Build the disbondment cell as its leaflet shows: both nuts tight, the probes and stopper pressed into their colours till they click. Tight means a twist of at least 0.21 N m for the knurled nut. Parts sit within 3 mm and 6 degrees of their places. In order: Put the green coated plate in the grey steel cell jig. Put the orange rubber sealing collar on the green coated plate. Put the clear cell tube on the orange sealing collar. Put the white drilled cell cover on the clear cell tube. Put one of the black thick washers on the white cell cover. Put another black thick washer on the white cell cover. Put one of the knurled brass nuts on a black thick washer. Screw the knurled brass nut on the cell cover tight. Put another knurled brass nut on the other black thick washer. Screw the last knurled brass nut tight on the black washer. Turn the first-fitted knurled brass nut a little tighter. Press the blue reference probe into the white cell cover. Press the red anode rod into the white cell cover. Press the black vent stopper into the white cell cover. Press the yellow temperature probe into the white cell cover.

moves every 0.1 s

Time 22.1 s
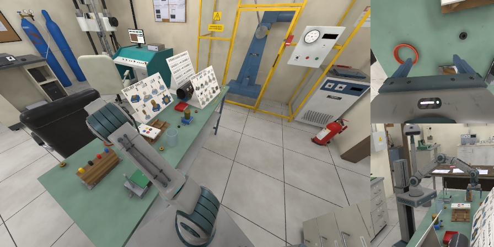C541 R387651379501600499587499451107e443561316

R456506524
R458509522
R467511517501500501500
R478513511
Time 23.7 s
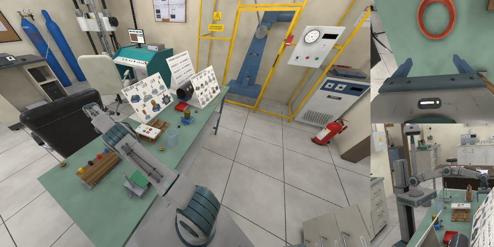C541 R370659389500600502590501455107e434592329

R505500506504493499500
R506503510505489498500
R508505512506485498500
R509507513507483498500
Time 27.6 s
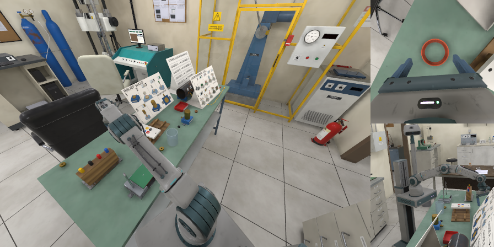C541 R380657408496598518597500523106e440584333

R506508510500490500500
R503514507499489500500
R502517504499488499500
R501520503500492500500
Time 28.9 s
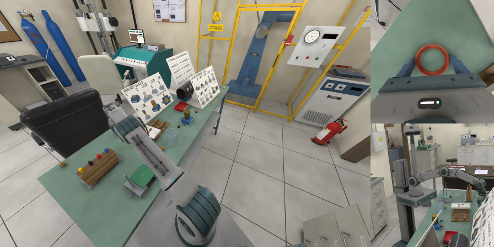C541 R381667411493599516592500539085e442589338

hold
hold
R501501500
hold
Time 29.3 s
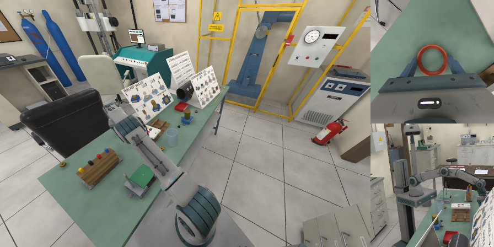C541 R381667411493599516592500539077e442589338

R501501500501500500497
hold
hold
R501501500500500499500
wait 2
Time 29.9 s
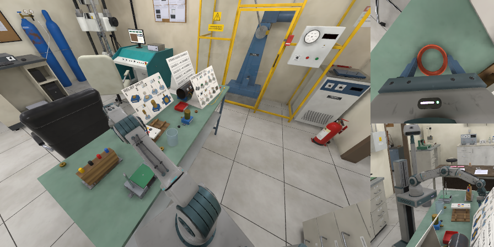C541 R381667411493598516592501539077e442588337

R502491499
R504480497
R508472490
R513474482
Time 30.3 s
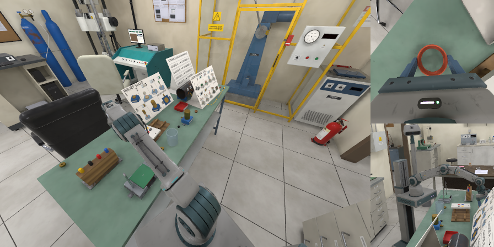C541 R383661409493598516592500539077e443582335

R520476472
R526480464e513447468
R529483458500503500500
R530488457499507500500
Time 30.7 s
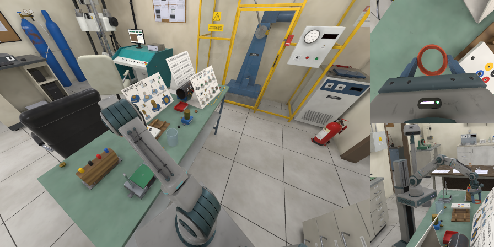C541 R391653397493598517592500539077e449560323

R530491457499511500500
R531493458500514500500
R530495456500516500500
R531496456499516499500
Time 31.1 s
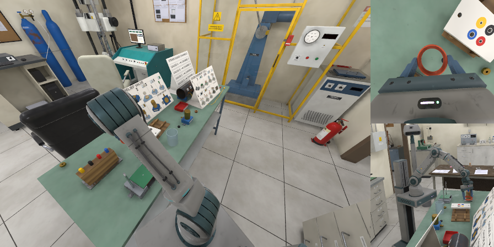C541 R406649376496598518598500520077e456545308

R531496457499516499500
R530496457500516500500
R530497456500516500500
R531497456500516500500
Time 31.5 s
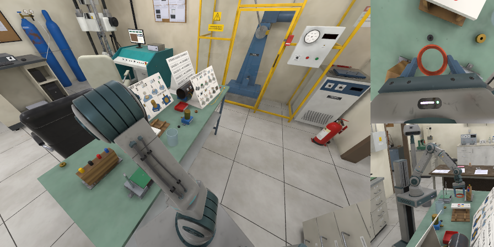C541 R419647358500598518600500497077e464536294

R531498457500516500500
R530498456500515499500
R530500456499510499500
R529502457499505500500
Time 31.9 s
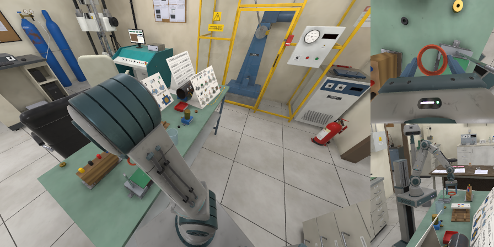C541 R432647339504598518597500477077e476529284

R528506461
R523509466
R515509477
R508509487
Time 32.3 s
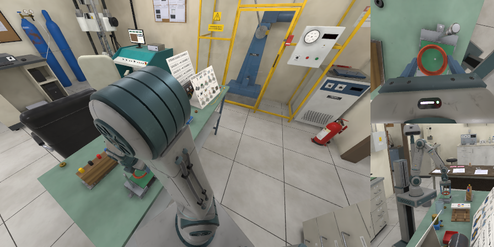C541 R442650325504598518597500475077e485525280

R503512495
R501514498
R500509500
hold
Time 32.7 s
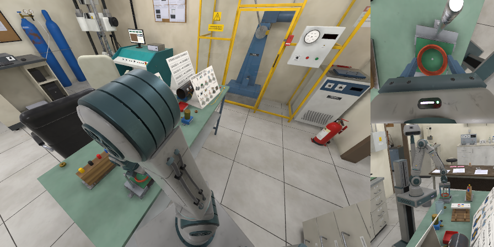C541 R443655323505598517597500475077e481527280

hold
hold
R500500500
R500501500
R500503500
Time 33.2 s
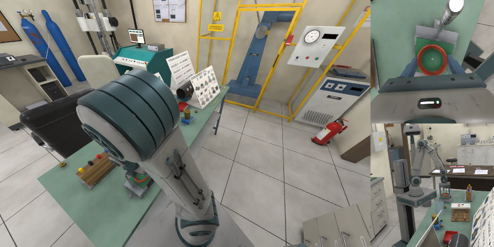C541 R443655323505598517597500475077e481527280

R500505500
R500505500
R500505500
hold
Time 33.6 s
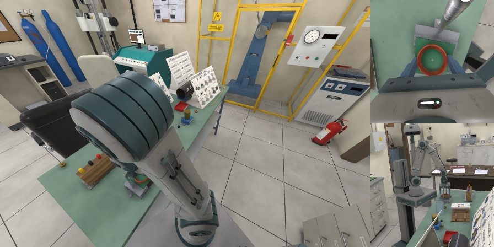C541 R443657323505598517597500475077e479527280

hold
R501500500
hold
R500500501500500500521
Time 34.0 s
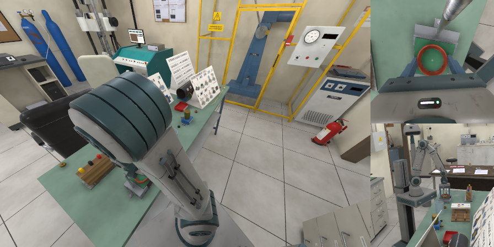C541 R443657323505598517597500475077e478527280

hold
R500500500
hold
hold
hold
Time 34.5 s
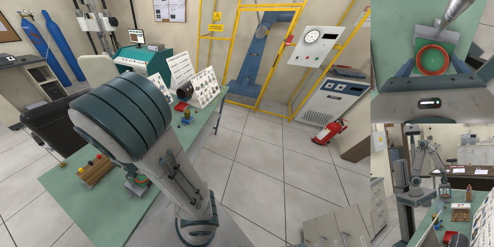C541 R443657323505598517597500475098e478527280

R500492500
R501483501
R503475504499499500500
R505472509498499500500
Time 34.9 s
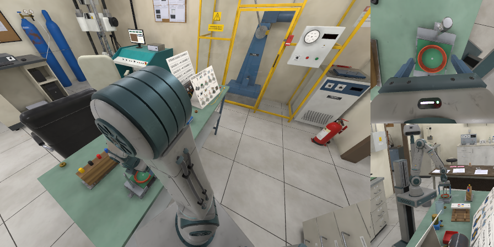C541 R443649325504599517597500476098e485525280

R512470520497499500500
R519471531497498500500
R523476540497497500500
R525482544497497500500
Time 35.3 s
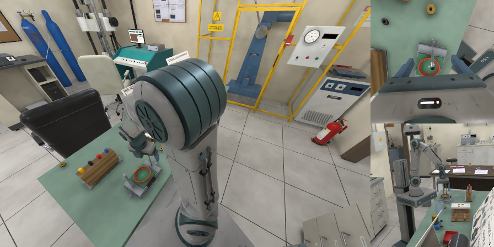C541 R450639336503599513598499479098e496523282

R526486546497498500500
R528489547497498500500
R528491547497497501500
R527493547497497501500
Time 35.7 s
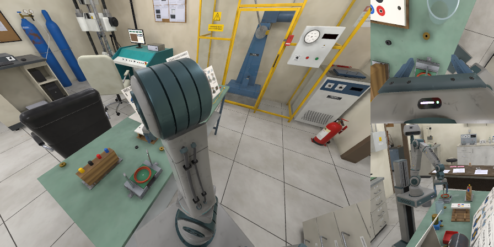C541 R461634356502600508598500482098e493524287

R527494547497498500500e474509523
R527496547497498500500
R525500545497497500500
R524504540497497500500
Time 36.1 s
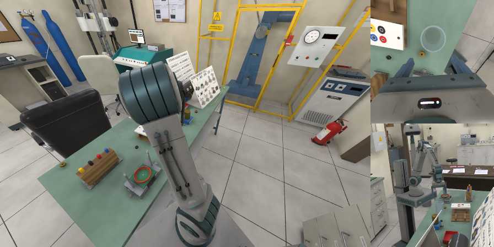C541 R474633378501600502599500487098e483529299

R517507528498498500500
R509508516
R504509507500500500500
R502511503
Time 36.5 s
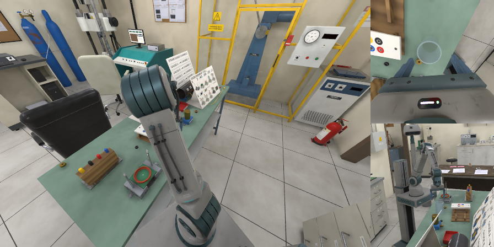C541 R477636384500600500599500488098e479533308

hold
hold
R500500499
hold
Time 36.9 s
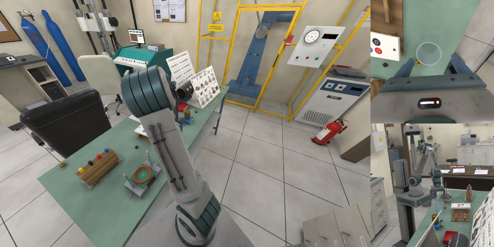C541 R478638384500600500599500488098e479534309

R499501501
R497506502
R495512504
R495516504
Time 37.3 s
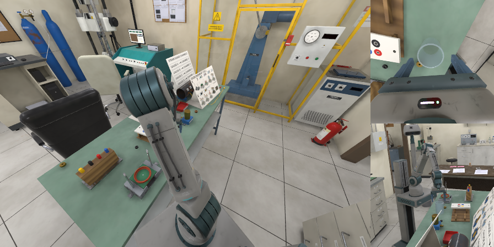C541 R476640385500600500599500488098e477535311

R497516503
R499515501
R500514500
R500511500
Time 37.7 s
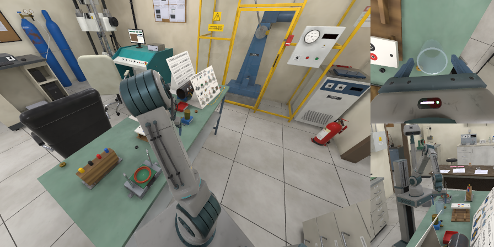C541 R476648386500600500599500488098e475537314

R500507499
hold
R500501500
R500500500500500500471
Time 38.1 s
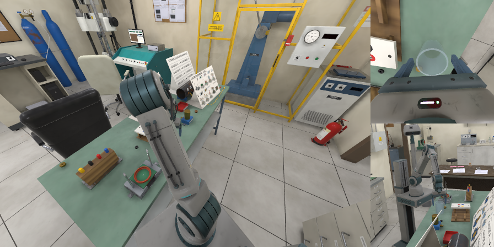C541 R476649386500600500599500488098e474538315

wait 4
R500500500500500500492
hold
hold
R499486500
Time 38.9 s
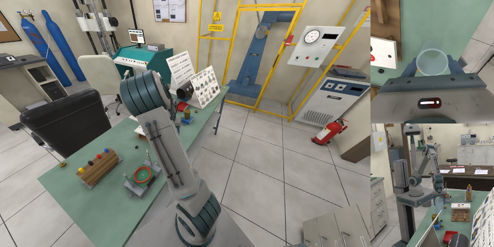C541 R476649386500600500599500488074e474538315

R498472500
R492460498
R484456496
R473460493
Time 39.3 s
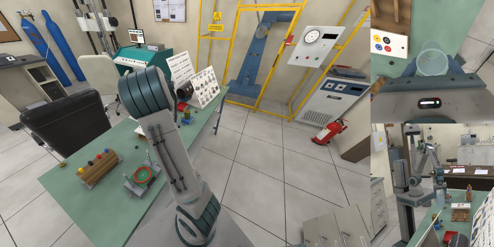C541 R471632385500600501599500488074e478533308

R464469491e496496483
R455480489e490500486
R449488487e487501489
R449493483e488501489
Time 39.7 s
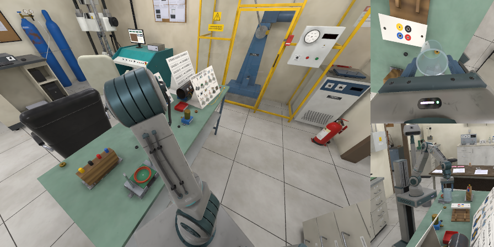C541 R451624379501600500599499488074e475532301

R452495478e489501488
R457495470500500501500e495498483
R464494463
R476494455
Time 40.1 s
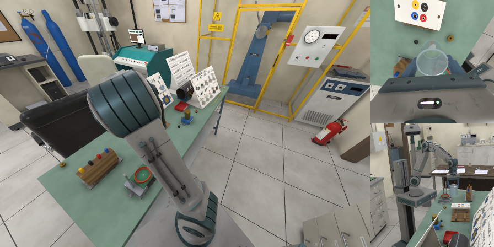C541 R436622368500600501599500488074e473531294

R488494450
R500495448
R508496448
R514498449
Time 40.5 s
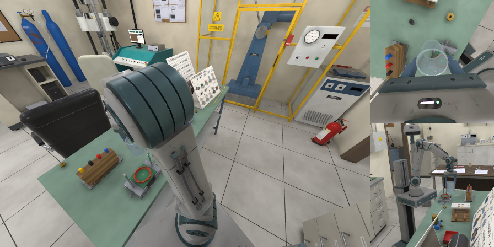C541 R434620346500600501599500488074e486525284

R517501450
R517507455
R514514463
R510520474
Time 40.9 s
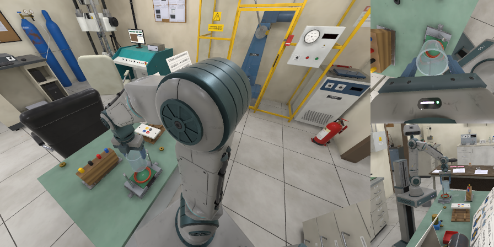C541 R441624326500600501599500488074e504523281

R506524484
R503525492
R501522497
R500513499
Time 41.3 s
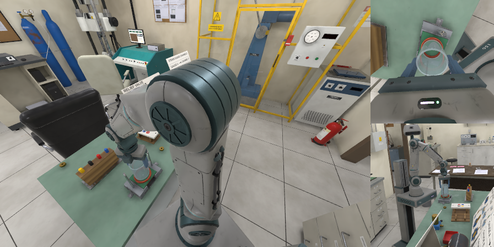C541 R443634322501600500599499488074e501523281

hold
hold
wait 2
R500501500
R499503499
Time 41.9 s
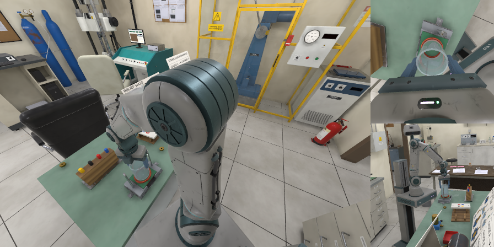C541 R443634322500600501599500488074e500523281

R499504499
R500505499
R501505500
R500505500
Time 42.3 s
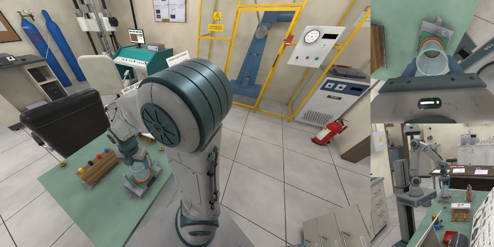C541 R443636322501600500599499488074e498523281

R500505500
hold
hold
hold
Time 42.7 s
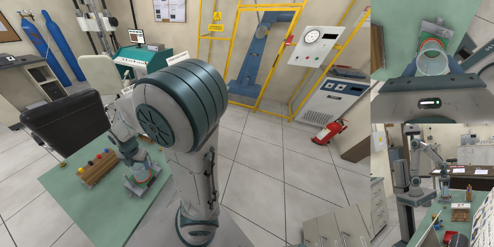C541 R442638322500600500599500488074e497523281

R500501500500500501516
hold
hold
hold
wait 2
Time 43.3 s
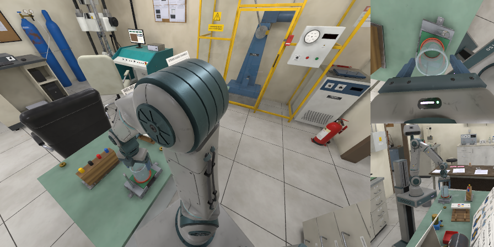C541 R442638322500600500599500488090e497523281

R500485500
R500472500500499500500
R501472502500497500500
R501481505500494499500
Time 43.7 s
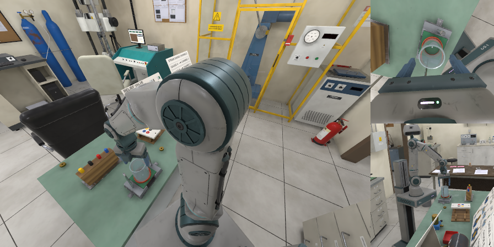C541 R442629323500600501600500491090e504523281

R501488511500493499500
R503491517500492500500
R506496529500488500500
R508500539500483500504
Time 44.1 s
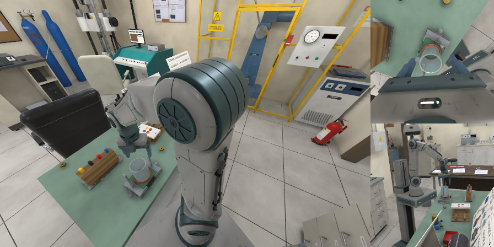C541 R444626330500600501600500503090e503523282

R507505545500481499500
R507507546500481499505
R504509546500480500500e460508512
R502509546500480500504
